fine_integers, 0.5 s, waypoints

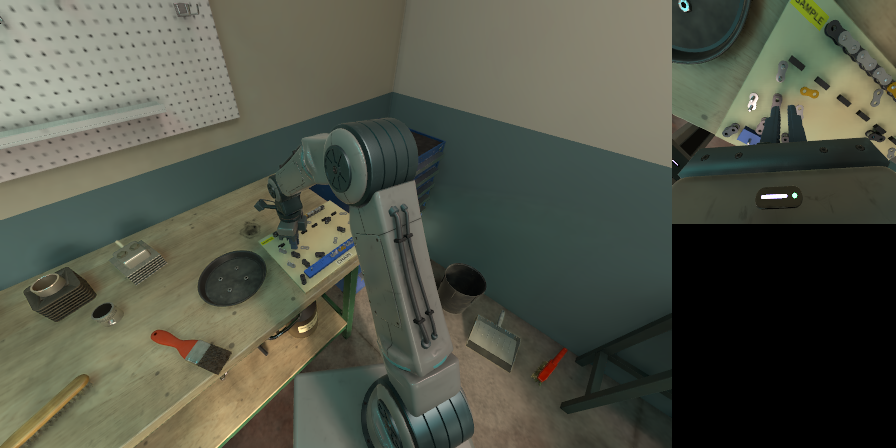R 524 216 63, 0 0 -100, 97 -23 0, 10. Base. Camera 5 141 643, 71 -8 -70, -11 -99 0
52372,21601,6314,-24568,-19521,-6,976,0,0,0

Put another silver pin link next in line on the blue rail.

53463,26252,5471,-27483,-15249,-67,988,-16,0,-1
